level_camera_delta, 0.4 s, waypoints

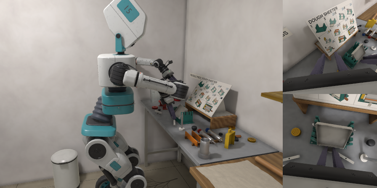R 220 505 1353, 35 93 11, 26 2 -97, 20. L 299 343 1559, 65 71 -28, -39 0 -92, 40. Base. Camera 536, 0 24 97, 100 1 0

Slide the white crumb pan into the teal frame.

R500500501492500534493 L500500500 B500500500
